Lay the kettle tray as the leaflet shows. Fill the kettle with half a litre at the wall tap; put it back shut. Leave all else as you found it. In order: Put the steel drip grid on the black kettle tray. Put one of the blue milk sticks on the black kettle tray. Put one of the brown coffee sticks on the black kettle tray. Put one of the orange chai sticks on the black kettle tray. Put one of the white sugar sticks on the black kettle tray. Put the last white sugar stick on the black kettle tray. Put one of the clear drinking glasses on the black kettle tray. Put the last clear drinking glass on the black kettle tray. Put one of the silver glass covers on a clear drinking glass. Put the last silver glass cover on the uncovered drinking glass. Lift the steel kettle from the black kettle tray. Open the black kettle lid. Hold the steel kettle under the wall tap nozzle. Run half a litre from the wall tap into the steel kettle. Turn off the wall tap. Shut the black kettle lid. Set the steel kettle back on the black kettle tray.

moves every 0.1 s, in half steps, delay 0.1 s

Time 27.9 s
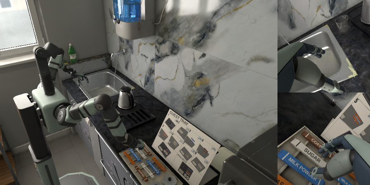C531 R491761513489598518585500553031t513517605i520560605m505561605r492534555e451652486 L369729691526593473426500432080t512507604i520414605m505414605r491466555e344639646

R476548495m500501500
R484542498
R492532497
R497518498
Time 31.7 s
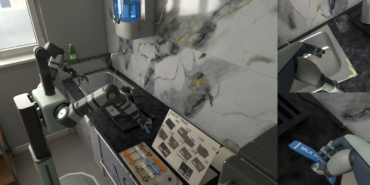C531 R508757576488598517585501553016t514524605i518553606m502552605r492534555e456657527 L369729691526593473426500432080t512507604i520414605m505414605r491466555e344639646

R515494604
R511494603
R508494603
R502494604501498498500
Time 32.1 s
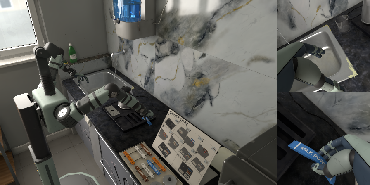C531 R511756599488598517585501553016t514524605i518553606m502552605r492534555e454664541 L369729691526593473426500432080t512507604i520414605m505414605r491466555e344639646

R498494603
R491498596
R487504585
R488514556
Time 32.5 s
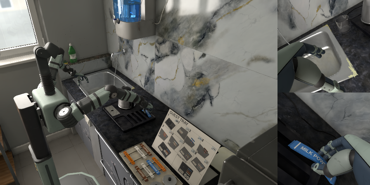C531 R509756619488598517584501554016t514524605i518553606m502552605r492534555e449675553 L369729691526593473426500432080t512507604i520414605m505414605r491466555e344639646

R492522527
R495516506
hold
hold
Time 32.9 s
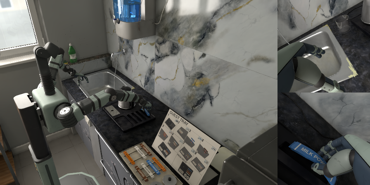C531 R508759625488598517584500554016t514524605i518553606m502552605r492534555e448680555 L369729691526593472426500432080t512507604i520414605m505414605r491466555e344639646

hold
hold
hold
R499498494
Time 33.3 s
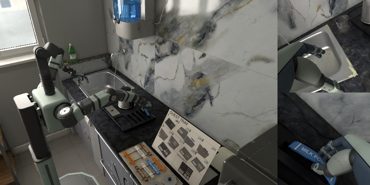C531 R508759625489598517584500554016t514524605i518553606m502552605r492534555e448680555 L369729691526593472426500432080t512507604i520414605m505414605r491466555e344639646

R500498493
hold
hold
hold
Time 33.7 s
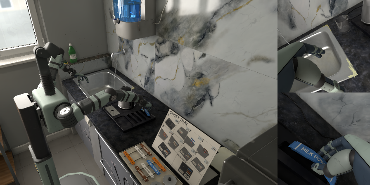C531 R508759625489598517584500554016t514524605i518553606m502552605r492534555e449680555 L369729691526593472426500432080t512507604i520414605m505414605r491466555e344639646

hold
hold
hold
hold
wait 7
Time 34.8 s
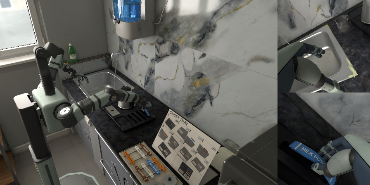C531 R508759625489598517584500554016t514524605i518553606m502552605r492534555e449680555 L369729691526593472426500432080t512507604i520414605m505414605r491466555e344639646

hold
hold
hold
R498502506500492500500
R496506512500486500500
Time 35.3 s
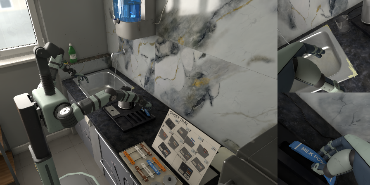C531 R508760625488598517583500556016t514524605i518553606m502552605r492534555e449681555 L369729691526593472426500432080t512507604i520414605m505414605r491466555e344639646

R496514512500488500500
R497520508500490500500
R496522502
R497520498
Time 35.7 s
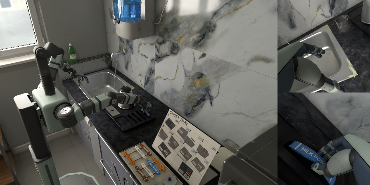C531 R508764628487598516579501562016t514524605i518553606m502552605r492534555e449688556 L369729691526593472426500432080t512507604i520414605m505414605r491466555e344639646

R495512494
R490504490
R490496487
R488496489
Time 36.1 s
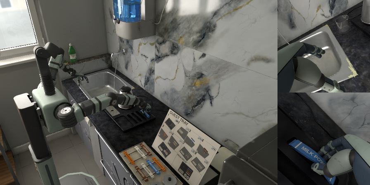C531 R506766627487598516579500562016t514524605i518553606m502552605r492534555e449687556 L369729691526593472426500432080t512507604i520414605m505414605r491466555e344639646

R495498494
hold
R501500498
R503500500
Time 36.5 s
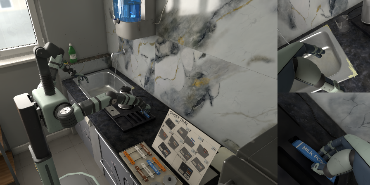C531 R506766627487598516579500562016t514524605i518553606m502552605r492534555e449687556 L369729691526593472426500432080t512507604i520414605m505414605r491466555e344639646

hold
hold
R498498496
hold
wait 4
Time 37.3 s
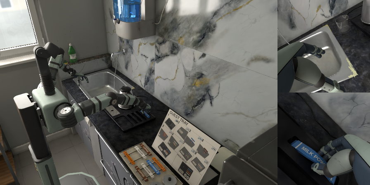C531 R506766627487598516579500562016t514524605i518553606m502552605r492534555e449688556 L369729691526593472426500432080t512507604i520414605m505414605r491466555e344639646

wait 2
Rt499498500i502503500m503504500
R498494496t499494500i502506500m502508500
R498476496t499492500i502508500m502509500
R499456492t499494500m501506500
R500448473t500497500
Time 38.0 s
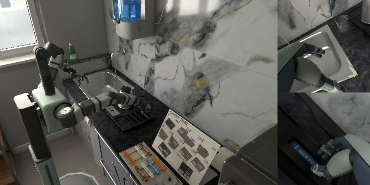C531 R506761626487598516579500562031t512517605i520561606m505561605r492534555e449683555 L369729691526593472426500432080t512507604i520414605m505414605r491466555e344639646

R500450447
R500452420
R498456406
R499460394
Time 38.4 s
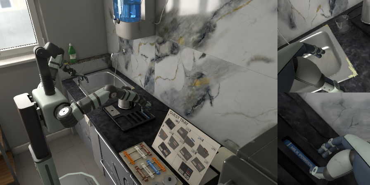C531 R507753614487598516579500561032t513517605i520562606m505561605r492534555e451665546 L369729691526593472426500432080t512507604i520414605m505414605r491466555e344639646

R499466392
R499474392
R497478390499502502500
R498484389
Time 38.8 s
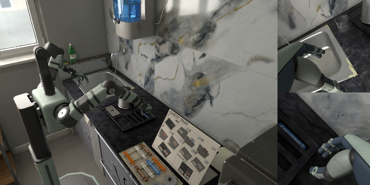C531 R507745588487598516579500561032t513517605i520562606m505562605r492534555e451652531 L369729691526593472426500432080t512507604i520414605m505414605r491466555e344639646

R498488389
R499494387500502500500
R500498390
R503502390
